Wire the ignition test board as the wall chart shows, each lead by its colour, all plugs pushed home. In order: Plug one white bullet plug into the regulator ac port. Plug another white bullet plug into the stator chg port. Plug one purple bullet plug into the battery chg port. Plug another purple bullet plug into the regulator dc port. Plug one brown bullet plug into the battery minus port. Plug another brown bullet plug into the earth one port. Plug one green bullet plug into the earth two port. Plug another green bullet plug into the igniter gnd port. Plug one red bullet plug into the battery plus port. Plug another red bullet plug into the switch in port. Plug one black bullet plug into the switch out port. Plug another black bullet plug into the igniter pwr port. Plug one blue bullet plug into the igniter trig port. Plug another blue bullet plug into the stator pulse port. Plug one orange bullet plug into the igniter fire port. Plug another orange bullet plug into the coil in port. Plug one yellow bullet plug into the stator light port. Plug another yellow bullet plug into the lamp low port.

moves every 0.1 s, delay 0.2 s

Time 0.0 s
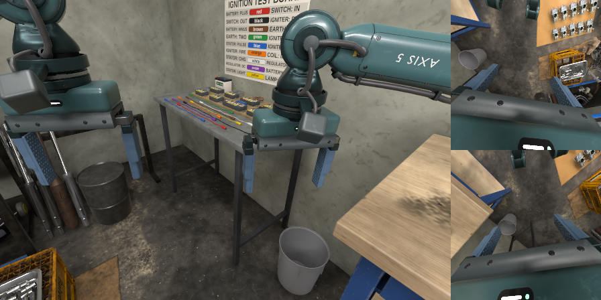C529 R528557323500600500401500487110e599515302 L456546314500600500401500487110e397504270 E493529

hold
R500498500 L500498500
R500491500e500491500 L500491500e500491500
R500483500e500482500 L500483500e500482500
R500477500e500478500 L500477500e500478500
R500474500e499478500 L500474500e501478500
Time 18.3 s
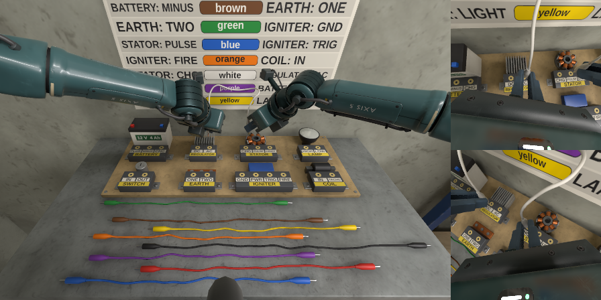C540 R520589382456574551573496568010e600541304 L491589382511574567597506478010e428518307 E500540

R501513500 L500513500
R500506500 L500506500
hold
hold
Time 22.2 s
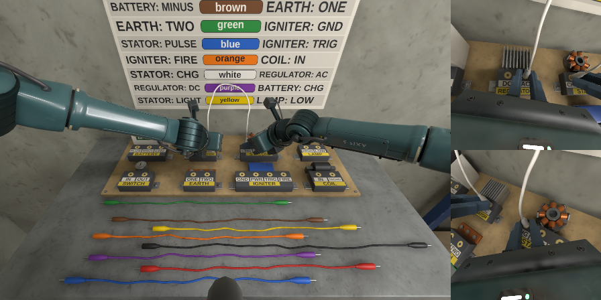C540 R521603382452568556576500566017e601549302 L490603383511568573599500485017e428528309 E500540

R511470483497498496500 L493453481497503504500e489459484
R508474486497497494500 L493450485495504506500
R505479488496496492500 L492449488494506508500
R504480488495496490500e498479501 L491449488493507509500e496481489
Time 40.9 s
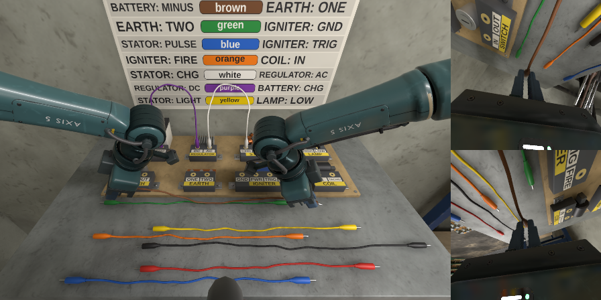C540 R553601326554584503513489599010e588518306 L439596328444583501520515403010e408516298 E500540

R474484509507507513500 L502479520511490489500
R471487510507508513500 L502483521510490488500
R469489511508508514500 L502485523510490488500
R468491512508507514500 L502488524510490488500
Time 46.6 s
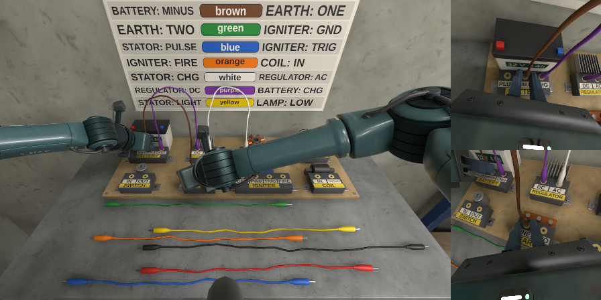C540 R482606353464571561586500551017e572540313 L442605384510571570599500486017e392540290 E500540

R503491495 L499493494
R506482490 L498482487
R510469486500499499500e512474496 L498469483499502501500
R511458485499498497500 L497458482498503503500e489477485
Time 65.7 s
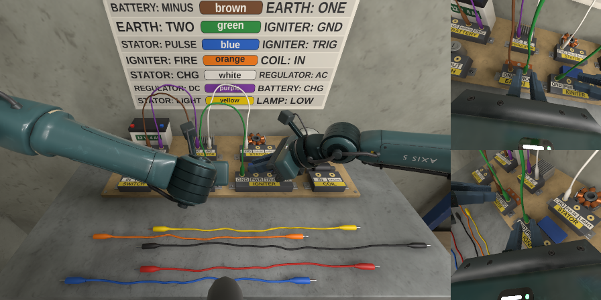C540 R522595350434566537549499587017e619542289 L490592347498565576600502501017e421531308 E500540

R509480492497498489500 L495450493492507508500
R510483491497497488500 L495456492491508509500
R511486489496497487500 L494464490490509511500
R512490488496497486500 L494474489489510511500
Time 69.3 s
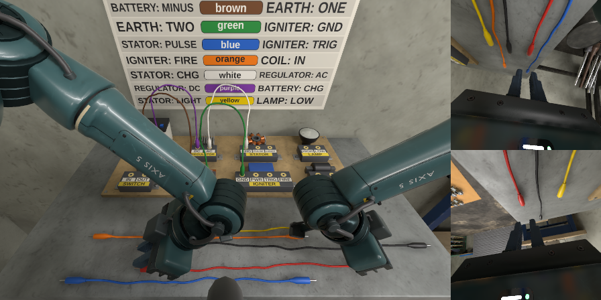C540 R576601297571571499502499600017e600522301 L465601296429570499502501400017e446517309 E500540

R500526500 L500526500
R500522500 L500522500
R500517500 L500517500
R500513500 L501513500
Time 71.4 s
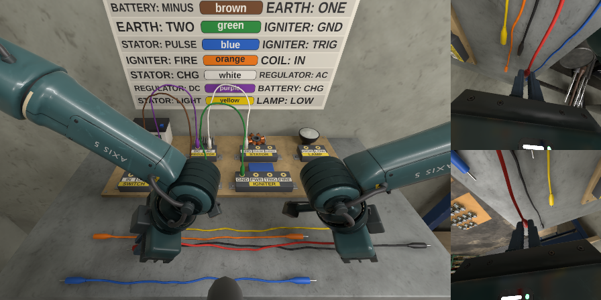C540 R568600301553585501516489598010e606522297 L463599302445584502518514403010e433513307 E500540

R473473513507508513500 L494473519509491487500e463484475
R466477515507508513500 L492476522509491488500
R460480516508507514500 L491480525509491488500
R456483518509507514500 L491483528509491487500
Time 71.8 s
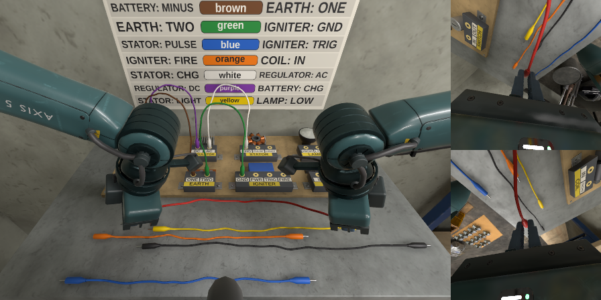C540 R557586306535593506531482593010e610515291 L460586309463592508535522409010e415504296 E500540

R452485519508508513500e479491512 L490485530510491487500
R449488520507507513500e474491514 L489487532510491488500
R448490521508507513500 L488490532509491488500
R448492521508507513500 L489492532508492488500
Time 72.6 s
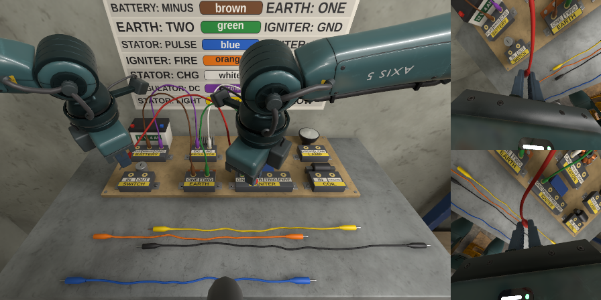C540 R514575322501597524558480579010e589510302 L450575336493596528566525429010e392510281 E500540

R448498521507506511500e463501509 L489497532507494490500
R448498521507505510500e463504508 L488497531507493490500
R448498521506505510500e463506506 L488498532508493490500
R448499521506506511500e463507504 L488498532508493490500
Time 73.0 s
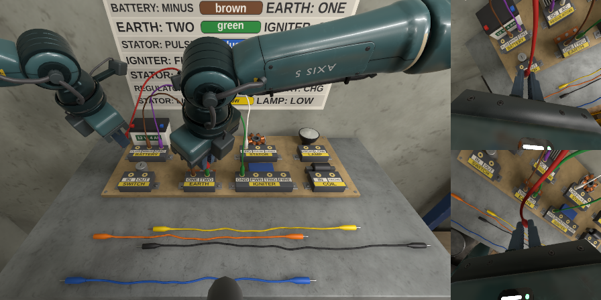C540 R491574331488593534568483571010e573510306 L444574350504592538577522439010e388514278 E500540

R448500521507506511500 L488499532507493490500
R449502521508506511500 L488500532507493490500
R449504522507506511500 L488503532508493490500
R449506522507506511500 L488505532508493490500
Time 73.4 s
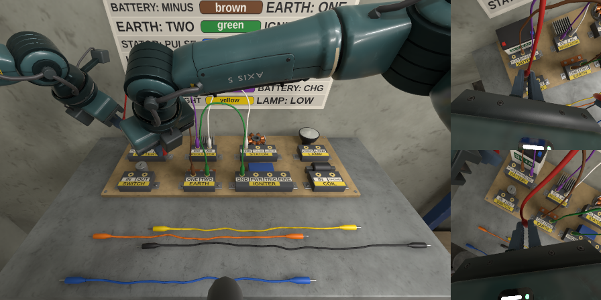C540 R467573340477587544576488564010e556513308 L439573364513586549586515451010e386518278 E500540

R452511521507506511500 L488510531508493490500
R455518520508506510500 L490518529508493490500
R470532515506504508500 L494531521506494491500e501514506
R485544510505503507500 L499542512504495493500e503514508
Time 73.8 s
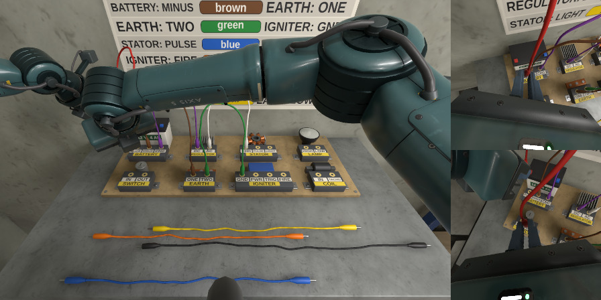C540 R445577349468578554583496555010e538520307 L433577378520577561592507462010e385524280 E500540

R495544507503502505500 L501543506503497496500
R498536503502501502500 L501536503502499498500
R500524501e499520501 L501524500
R501515500e502518502 L501514499
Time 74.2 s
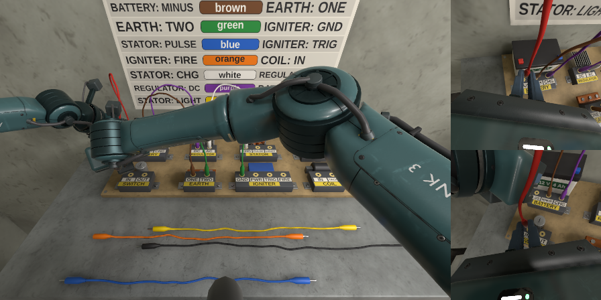C540 R439594353464571560586500551010e530532306 L432594383522571566595501468010e386531283 E500540

R502507500e503508501 L500506500
hold
R500500500500500500500
hold
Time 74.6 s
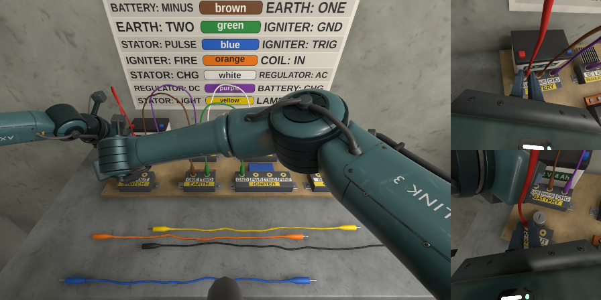C540 R439599353464571561586500551010e529538307 L432599383522571567595501468010e387533284 E500540

hold
R500502500 L500502499
R500504500 L501504499
R500507500 L501506500
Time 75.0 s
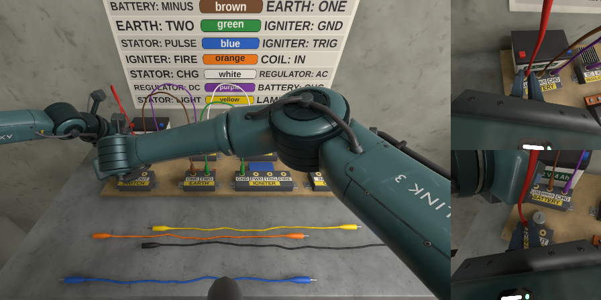C540 R439599353464571561586500551010e529538307 L432599383522571567595501468010e387534284 E500540

R500508500 L500508500
R500506500
hold
hold
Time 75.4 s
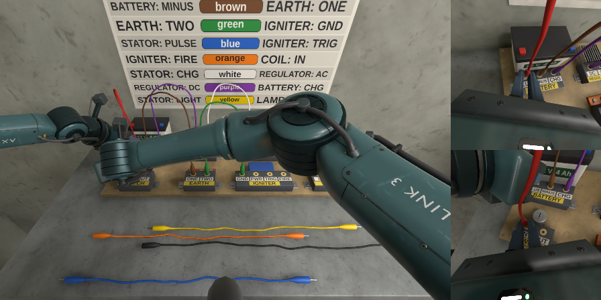C540 R439601353464571561586500551010e529540307 L432601383522571567595501468010e387535285 E500540

R500509500 L500509500
R500515500498500499500 L500515500498500500500e504501505
R500518500 L500519500497500500500
R500521500497500498500e498515498 L500522500496500501500
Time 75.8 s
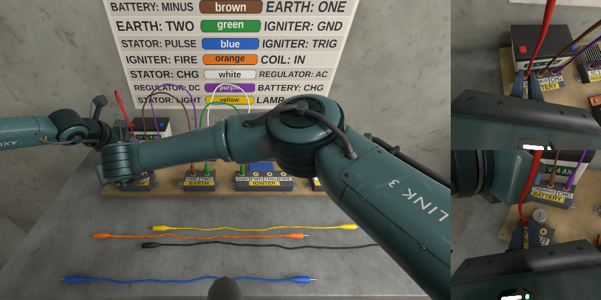C540 R439603353464570561586500551010e529541307 L432602383522571567595501468010e387535285 E500540

R500519500e498516499 L500521500
Re498512499
hold
hold
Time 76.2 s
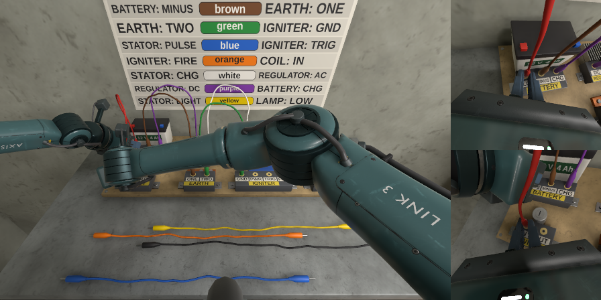C540 R438604354464570562586500551010e528544308 L432604384522570567595501468010e388536287 E500540

R500513500496500498500 L500513499497500501500
R500509500497500499500 L500509499498500500500
R500504500 L501504500
R500500500498500499500 L501500500499500500500
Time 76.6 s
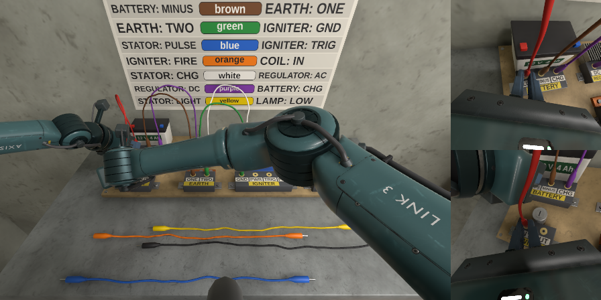C540 R438605354463570562586500551010e529544307 L432604384522570568595501468010e388536286 E500540

L501499500
R500499500500500500500
hold
hold
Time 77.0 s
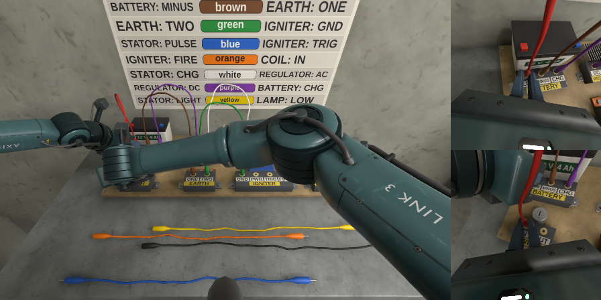C540 R439604353464571561586500551010e529544307 L432604383522571567595501468010e388536285 E500540

hold
R500499500500500500510 L501499499500500500510
R500499500500500500507 L501499499500500500507
hold
hold
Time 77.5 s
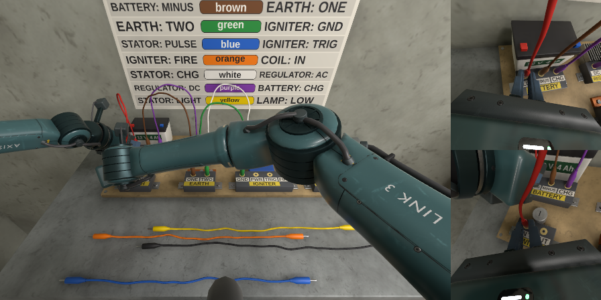C540 R439604353464571561586500551017e529544306 L432604383522571567595501468010e388536285 E500540

hold
L499500500
R502497497 L498496497
R505488492 L496488491
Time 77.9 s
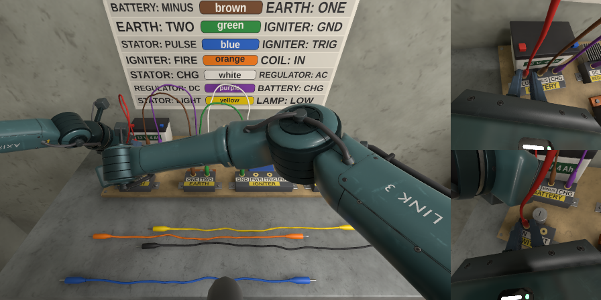C540 R439604353464571561586500551017e529544307 L433604383522571567595501468017e388536285 E500540

R510475487 L495476486500501501500
R514463484499499498500e518471506 L496464482498502502500
R518456486497498496500e519464504 L497455482497502503500
R519453489496497494500 L500452486496503505500
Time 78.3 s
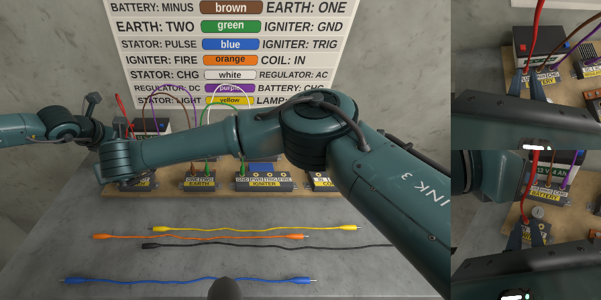C540 R442597349464571561586500551017e533539308 L431596378522571567595501467017e385534281 E500540

R521452493496496493500 L502454489495504507500e500480493
R522451495496496492500 L503453491495505508500e504477498
R527455494495495491500 L505456489494506508500e506478500
R534462492494494490500 L507462485493506509500
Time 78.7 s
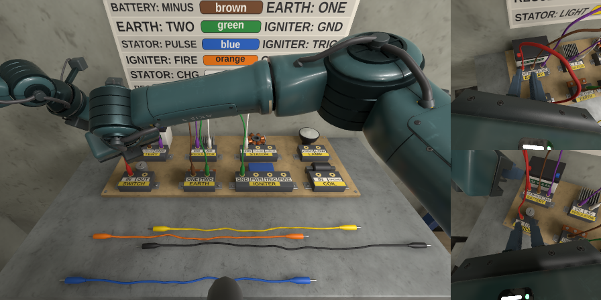C540 R451576344468577555583495555017e542524309 L431575372519577561592507462017e382526275 E500540

R542468491493493489500 L509469481492507511500
R547475490492493487500 L510476477491508512500
R550482489492493486500 L511482475490508512500
R552487488492493487500 L512487474490508512500
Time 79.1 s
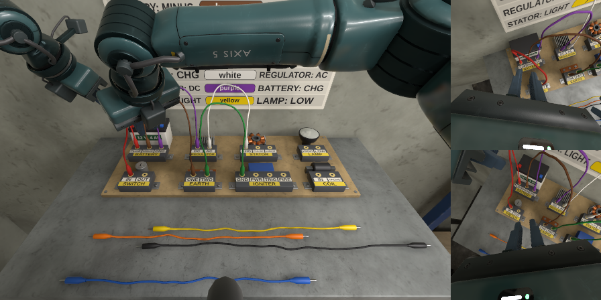C540 R467559341476586545576488564017e553513308 L435559364513586550586515452017e385517275 E500540

R555490487492493487500 L513491473491508512500
R556494487492492486500 L513494473491508512500
R555496487492492486500 L512496472491508512500
R556498488492493486500 L512497472490508512500e513484504
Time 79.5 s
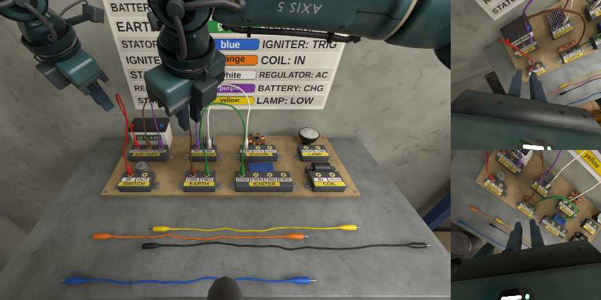C540 R490554335489594533565481574017e568509307 L440554353502593536576522439017e389510277 E500540

R557499488492493486500 L513499472490508512500e515484505
R557501487492493486500 L513500472491508512500e515486506
R556503487492493487500 L512502473491508512500
R556505488493493487500e531497485 L511504474491508512500
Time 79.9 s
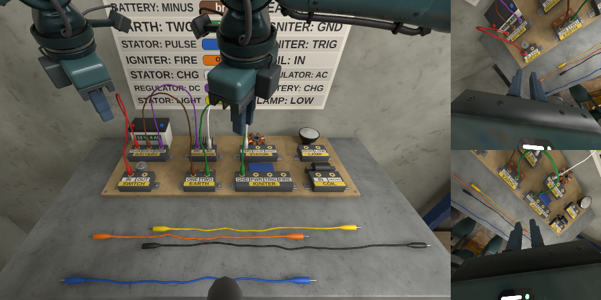C540 R514552330506597522552478583017e583508303 L446553340488597523563525426017e395503279 E500540

R556508488493493486500e529488478 L511507474491508511500
R555510488492493486500e526486476 L511510475491508511500
R554512488492493487500e525489476 L510512477491507511500
R553515488492493488500e525496479 L510515479491507511500
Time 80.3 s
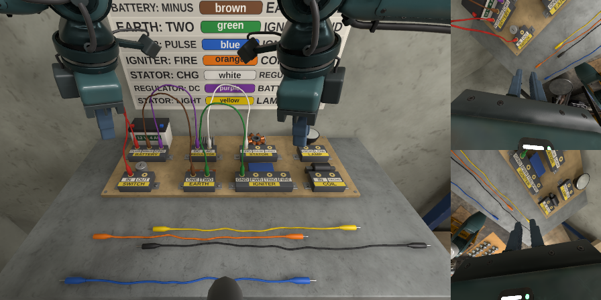C540 R539555324523596513538478590017e597506296 L451555328473596512548524416017e401498282 E500540

R552518488493493488500e523499480 L509519480491507511500
R550522489493493488500e521503483 L508522482491507511500
R548525489494494489500e521512487 L507525484492507510500
R546529490494494489500e522517489 L507529486493507509500
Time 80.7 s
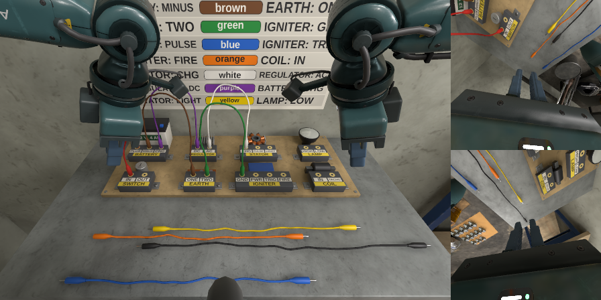C540 R560561320538592507526482595017e608503286 L455561320460591504536520409017e410496288 E500540

R543532490494494490500e519518490 L506532488493506509500
R540534491495495490500 L505533490493506508500
R539535491495495491500 L505535491493506508500
R539535491495495491500 L504536492494506508500
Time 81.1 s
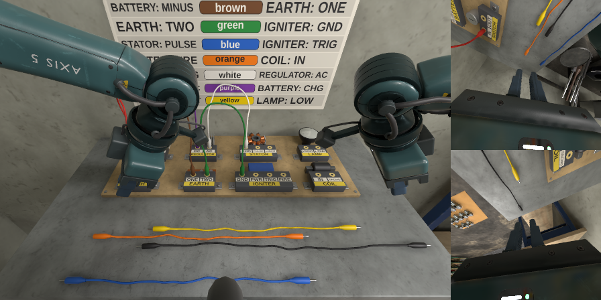C540 R582576315553585503513489599017e617510281 L459575314445584498523513404017e421499296 E500540

R539536491495495491500 L504536492494506508500
R538536491495495491500 L505535492494505507500e528521516
R534532492496495492500e512522491 L504532493494505507500
R527525494497496494500e511523491 L503525494496504505500
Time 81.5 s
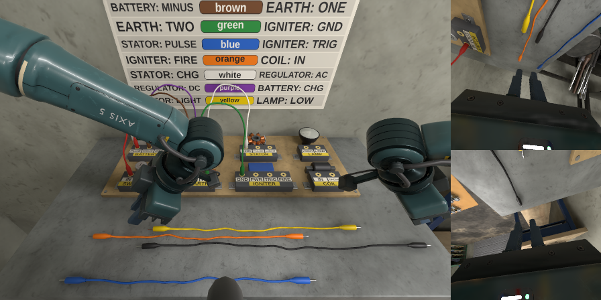C540 R600592311564577501504496600017e624519277 L461591310435576496513506401017e432508304 E500540

R518516495498498496500e507517493 L502516496498503503500
R507506498499499498500e503507497 L501507498499501501500
R501501500
hold
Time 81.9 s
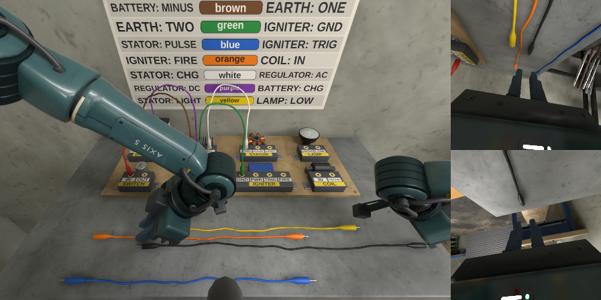C540 R610601308570571501499500600017e628528273 L462601308429571496507501400017e441516309 E500540

L500500501500500500500
hold
L500500500
R499506500 L500506500
